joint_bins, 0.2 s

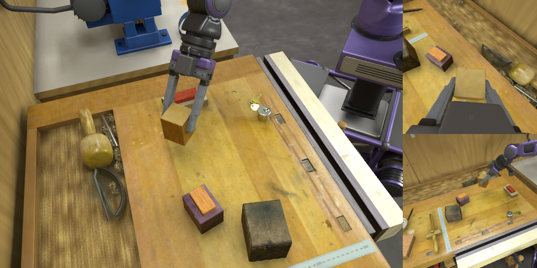R joints -39 47 36 72 -10 32 -27, 324 676 134, -1 63 -77, 100 1 0, 50. Torso joints 91. Camera 44 1041 649, 33 -54 -78, -88 -47 -5

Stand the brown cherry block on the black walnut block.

120 131 136 124 126 135 119 118 128
